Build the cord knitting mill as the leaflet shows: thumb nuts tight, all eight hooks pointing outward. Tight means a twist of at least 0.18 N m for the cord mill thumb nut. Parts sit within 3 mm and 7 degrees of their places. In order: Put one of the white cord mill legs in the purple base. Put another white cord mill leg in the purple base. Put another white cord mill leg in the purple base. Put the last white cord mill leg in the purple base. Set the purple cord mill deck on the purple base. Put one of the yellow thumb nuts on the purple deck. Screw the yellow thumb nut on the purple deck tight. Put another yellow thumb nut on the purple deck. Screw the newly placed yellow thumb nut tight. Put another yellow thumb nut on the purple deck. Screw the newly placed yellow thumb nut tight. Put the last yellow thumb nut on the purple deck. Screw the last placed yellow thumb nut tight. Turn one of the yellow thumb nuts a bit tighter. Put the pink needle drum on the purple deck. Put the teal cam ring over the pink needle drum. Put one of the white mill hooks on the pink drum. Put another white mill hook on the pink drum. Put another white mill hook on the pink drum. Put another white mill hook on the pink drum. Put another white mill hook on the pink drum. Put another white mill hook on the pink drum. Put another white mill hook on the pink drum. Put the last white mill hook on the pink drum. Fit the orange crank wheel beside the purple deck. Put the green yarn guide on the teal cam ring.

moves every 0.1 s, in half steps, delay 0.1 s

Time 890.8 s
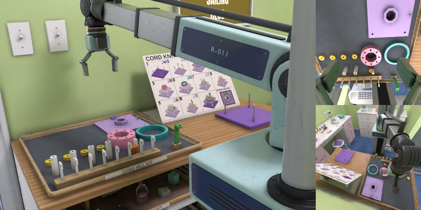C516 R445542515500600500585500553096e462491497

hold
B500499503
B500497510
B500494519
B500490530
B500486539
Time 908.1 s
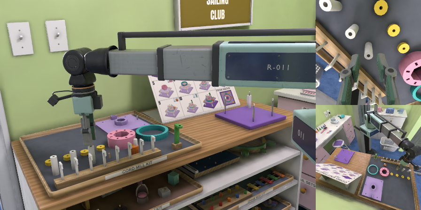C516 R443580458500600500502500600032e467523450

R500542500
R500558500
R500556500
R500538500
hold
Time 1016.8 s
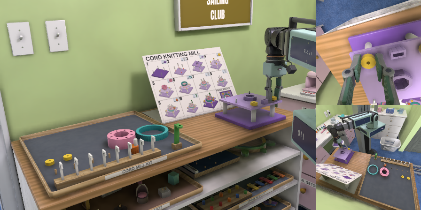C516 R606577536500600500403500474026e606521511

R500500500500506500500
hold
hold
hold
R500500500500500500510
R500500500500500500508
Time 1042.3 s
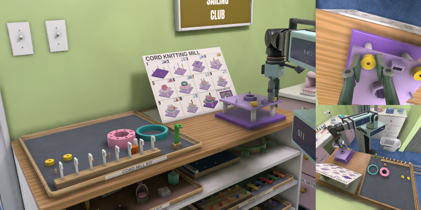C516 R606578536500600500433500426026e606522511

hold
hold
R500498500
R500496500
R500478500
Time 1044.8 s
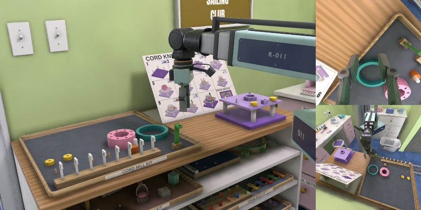C516 R511572499500600500474500404037e528517482

R346516440500478500500
R346516440500478502500
R346516440500478502500
R346516442498478502500
R346516442498478500500
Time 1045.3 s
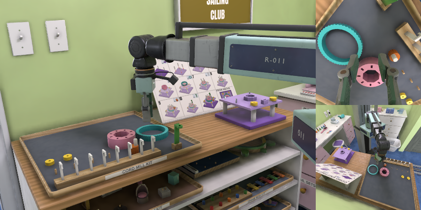C516 R479575487500600501489501401037e500520473

R346514442498476502500
R346514440500478502500
R348516440500478502500
R348516440500478500500
R350516441498478500500
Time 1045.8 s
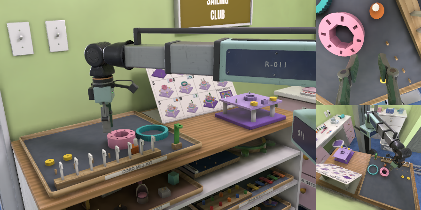C516 R451578476500600501503501400037e476522466

R356518444498478500500
R378532451498482502500
R403548462500486502500
R440554475
R470552488
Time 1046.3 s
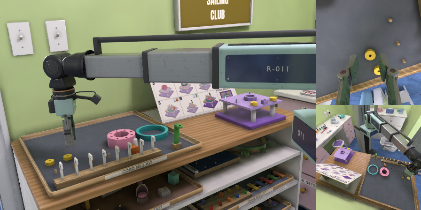C516 R425584466500600500517500401037e450526459

R489534496
hold
hold
hold
hold
R502514500
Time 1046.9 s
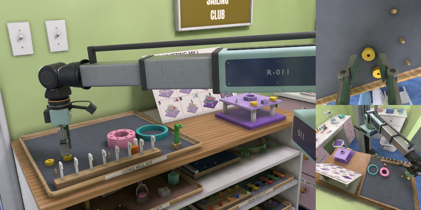C516 R422590465500600500518500402037e446532457

R502526500
R502534500
R500532500
R500522500
hold
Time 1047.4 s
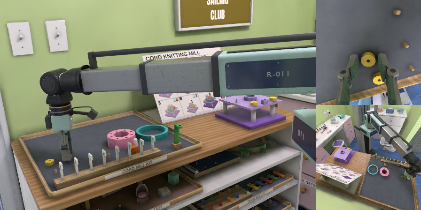C516 R422596465500600500518500402037e446537457

hold
hold
R500500500500500500463
hold
hold
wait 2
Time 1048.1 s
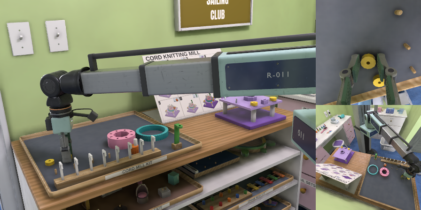C516 R422596465500600500518500402024e446538457

hold
R500496500
R500480500
R502456502500498500500
R511430508500492500500
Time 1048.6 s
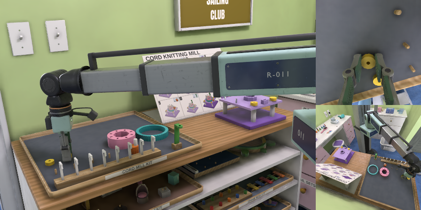C516 R422593465500600500518500402024e446535457

R527414516500480500500
R558424534500458498500
R587448552500434498500
R613470570500414498500
R629480580498404500500
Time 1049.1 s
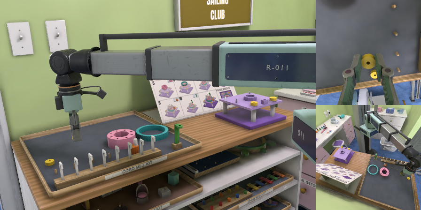C516 R432581471500600500542500409024e453524461

R636482583500398500500
R640484583500396500500
R640486584500394500500
R640486584500394500500
R638486585500394500500
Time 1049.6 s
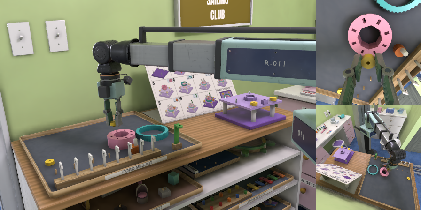C516 R460577488499600499592500460024e480521475

R638484585502394500500
R638484585502394498500
R640484584502394498500
R640484584502394498500
R640484584502394500500
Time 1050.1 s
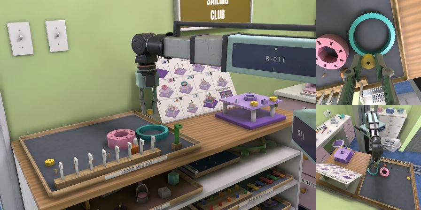C516 R492573508500600499591500541024e511518491

R640484584500394500500
R638486585500392500500
R638486585500392500500
R638484587502394500500
R640484586502394500500
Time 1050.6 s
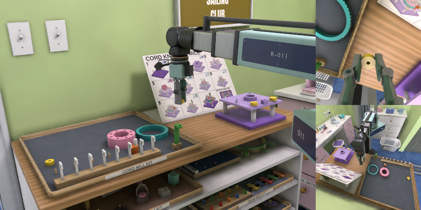C516 R521570525499600499538501593024e536516505

R640484586502394498500
R640484584502394498500
R638484585502394498500
R638484585502394500500
R638486585500394500500
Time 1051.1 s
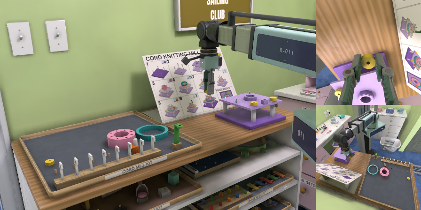C516 R550567542500600500464500593024e559513520

R640486584500392500500
R640484584500394498500
R638484585502396498500
R631486582502400500500
R616496572502410500500
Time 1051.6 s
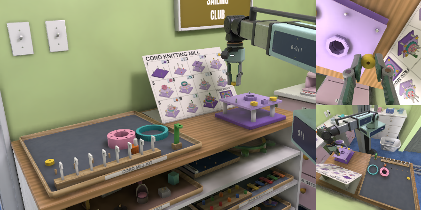C516 R576564558500600499414500551024e578510533

R598508558500424500500
R567522541500448498500
R538532525500468498500
R516526510
hold
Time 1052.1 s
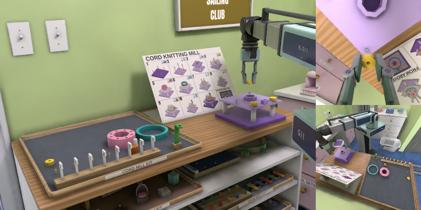C516 R592568568500600499400500509024e594513544

hold
hold
hold
R502516500
R502532500502500500500
R502540500
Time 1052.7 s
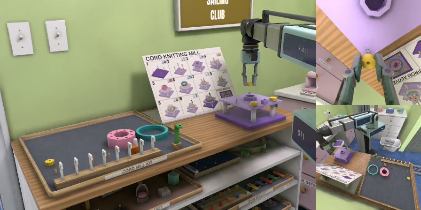C516 R592569568500600500400500509024e594514544

R502536500
R500528500
R500522500500508500500
R500512500500548500500
R500506500500594500500
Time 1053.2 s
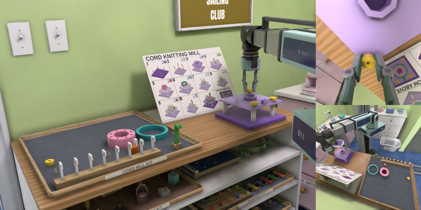C516 R592576568501600500401501511024e594520543

R500502500500628500500
R500502500502642500500
R500502500502648500500
R500502500502650500500
R500502500502650500500
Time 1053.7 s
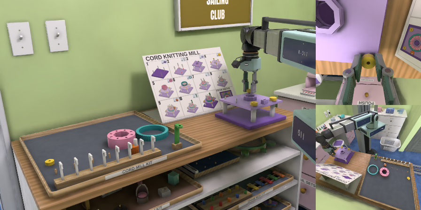C516 R592576568501600500447500585024e594520543

R500502500502650500500
R500502500502648500500
R500502500502648500500
R500502500502648500500
R500502500502650500500
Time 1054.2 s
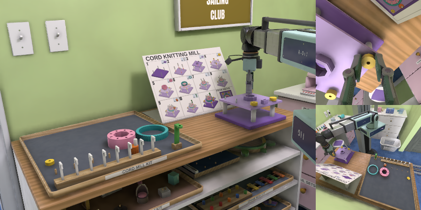C516 R592576568500600500548500588024e594520543

R500502500502650500500
R500502500502650500500
R500502500502648500500
R500502500502648500500
R500502500500648500500
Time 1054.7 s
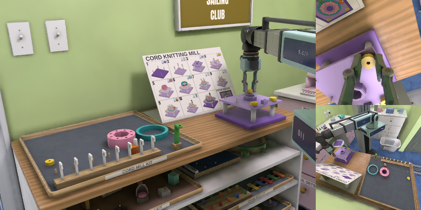C516 R592576568500600500600500501024e595520543

R500502500500650500500
R500502500500650500500
R500502500500650500500
R500502500500650500500
R500502500500648500500
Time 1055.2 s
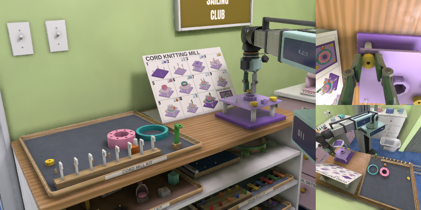C516 R593576568500600500549500413024e595520543

R500502500500648500500
R500502500500648500500
R500502500500650500500
R500502500500650500500
R500502500500650500500
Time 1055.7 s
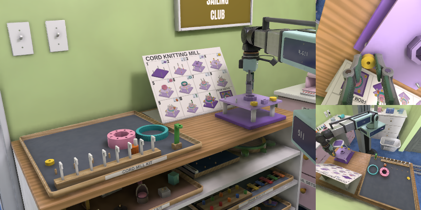C516 R593576568500600500440500420024e595520543

R500502500500642500500
R500500500500602500500
R500500500500556500500
hold
hold
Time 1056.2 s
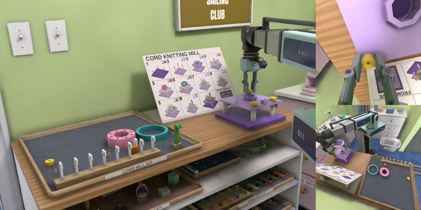C516 R593576568500600500404500473024e595520543

hold
hold
R500500500500500500510
hold
hold
hold
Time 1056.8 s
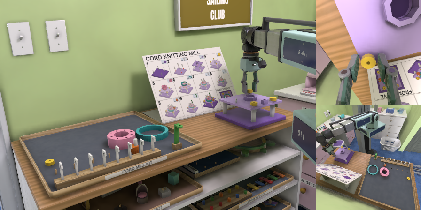C516 R593576568500600500403500474034e595520543

R500500500500476500500
R500500500500432500500
R500500500500390500500
R500500500500364500500
R500500500500356500500
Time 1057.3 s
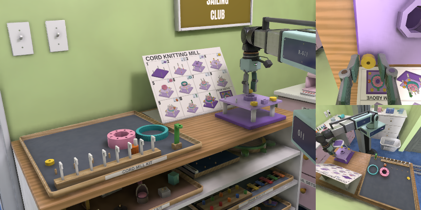C516 R593576568500600500427500432034e595520543

R500500500500354500500
R500500500500354500500
R500500500500354500500
R500502500500354500500
R500502500500354500500
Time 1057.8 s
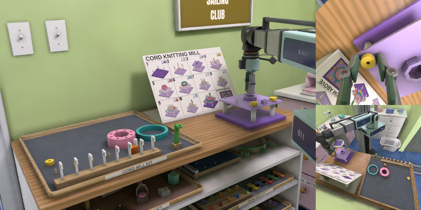C516 R593576568500600500522500402034e595520543

R500500500500354500500
R500500500500354500500
R500500500500354500500
R500500500500354500500
R500500500500354500500
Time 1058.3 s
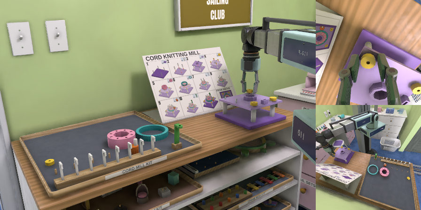C516 R593577568500600500592500460034e595521543

R500500500500354500500
R500500500500354500500
R500500500500354500500
R500500500500354500500
R500500500500354500500
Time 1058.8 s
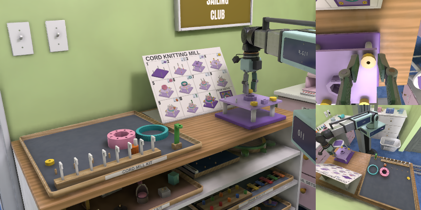C516 R593576568500600500581500559034e595521543

R500500500500352500500
R500500500500352500500
R500500500500354500500
R500500500500354500500
R500500500500354500500
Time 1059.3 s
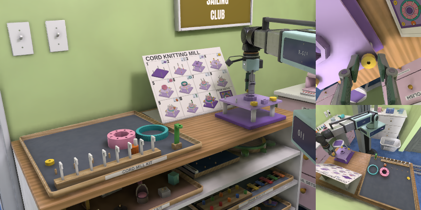C516 R593576568500600500480500598034e595521543

R500500500500354500500
R500500500500354500500
R500500500500354502500
R500500500500378502500
R500500500500422500500
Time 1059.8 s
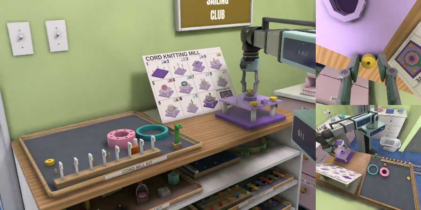C516 R593576568500600500406500534034e595521543

hold
hold
hold
hold
R500500500500500502466
hold
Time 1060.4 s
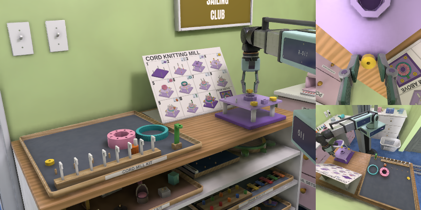C516 R592576568500600500402500519034e595521543

hold
hold
R500500500500508500500
R500500500500548500500
R500500500500592500500
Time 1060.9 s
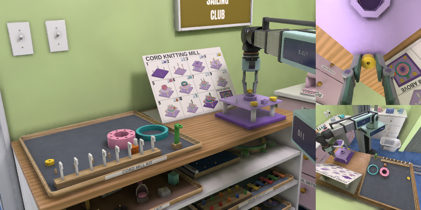C516 R592576568500600500402500520026e595521543

R500500500500626500500
R500500500500640500500
R500500500500644500500
R500500500500646500500
R500500500500646498500
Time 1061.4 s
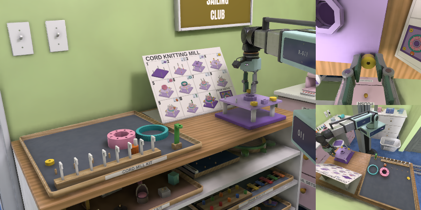C516 R592577568500600500455500589026e595521543

R502500500500646500500
R502500500500646500500
R502500500500646500500
R500500500500646500500
R500500500500646500500
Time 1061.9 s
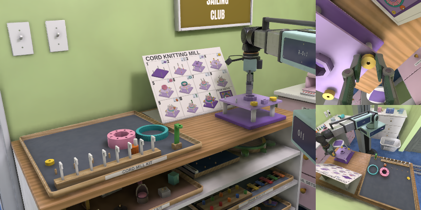C516 R592577568500600500554500584026e595521543

R500500500500648500500
R500500500500648500500
R500500500500646500500
R500500498500646500500
R500500498500646500500
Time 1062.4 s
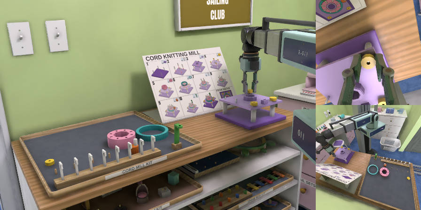C516 R592577568500600500600500506026e595521543

R500500498500646500500
R500500498498646500500
R500500500498646500500
R500500500498646500500
R500500500500646500500
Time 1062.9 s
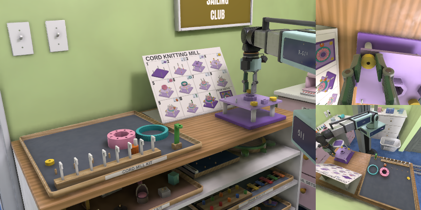C516 R593577568500600500556500417026e595521543

R500502500500648500500
R500502500500648500500
R498502500500646500500
R498502500500646500500
R500502500500646500500
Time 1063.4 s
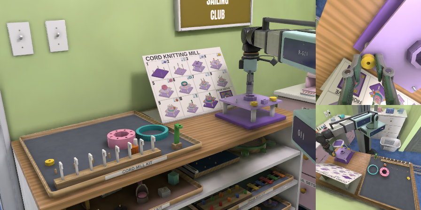C516 R593577568500600500447500415026e595521543

R500502500500640500500
R500502500500600500500
R500502500500556500500
hold
hold
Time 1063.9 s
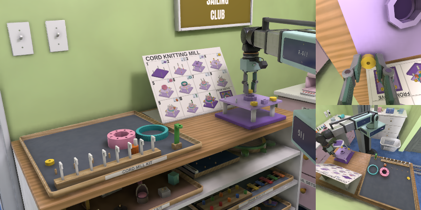C516 R593577568500600500404500474026e594521543

hold
hold
R500500500500498500510
R500500500500498500508
hold
hold
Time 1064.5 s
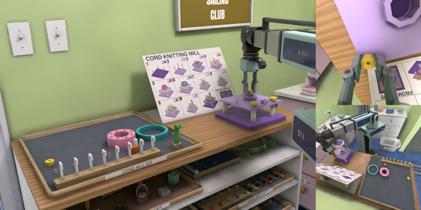C516 R593577568500600500403500474030e594521543

R500500500
hold
R500500500500476500500
R500500500500432500500
R500500500500390500500
R500500500500366500500
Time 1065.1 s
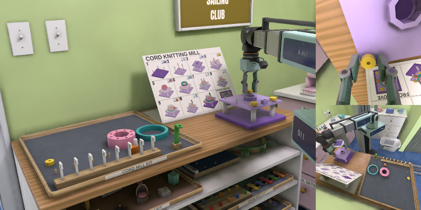C516 R593577568500600500407500462034e594521543

R500500500498356500500
R500500500498354500500
R500500500500354500500
R500500500500354502500
R500500500500354500500
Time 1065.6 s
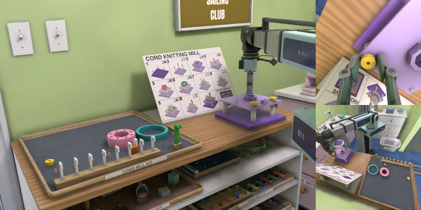C516 R592577568500600500481500402034e594521543

R500500500500354500500
R500500500500354500500
R500500500500354500500
R500500500500354500500
R500500500500354500500
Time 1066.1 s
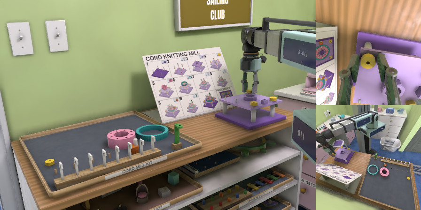C516 R593577568500600500575500434034e595521543

R500500500500354500500
R500500500500354500500
R500500500500354500500
R500500500500354500500
R500500500500352500500
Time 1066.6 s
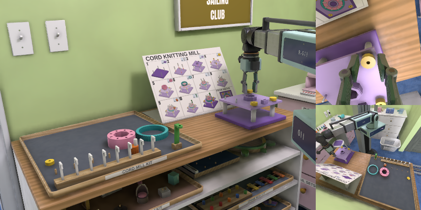C516 R593577568500600500591500541034e595521543

R500500500500352500500
R500500500500354500500
R500500500500354500500
R500500500500354500500
R500500500500354500500
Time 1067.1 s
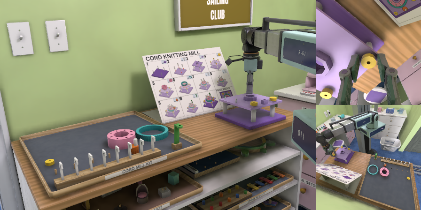C516 R593577568500600500521500598034e595521543

R500500500500354500500
R500500500500354500500
R500500500500354500500
R500500500500354500500
R500500500500378500500
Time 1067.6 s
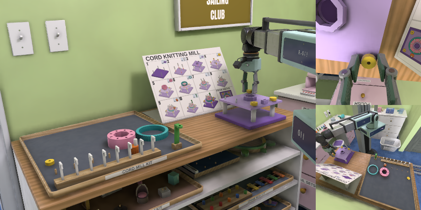C516 R593577568500600500426500568034e595521543

R500500500500422500500
hold
hold
hold
hold
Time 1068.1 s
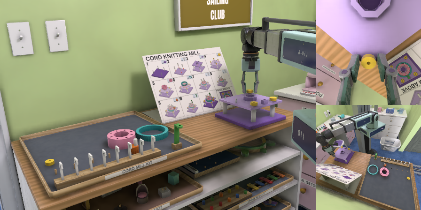C516 R593577568500600500402500519034e595521543

R500500500500500500466
hold
hold
hold
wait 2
R500500500500508500500
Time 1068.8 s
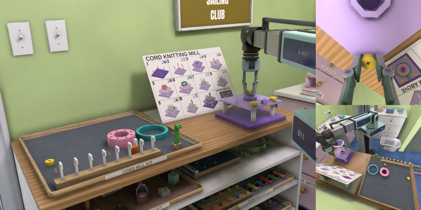C516 R592577568500600500402500519025e595521543

R500500500500546500500
R500500500500592500500
R500502500500626500500
R500502500500640500500
R500502500500644500500
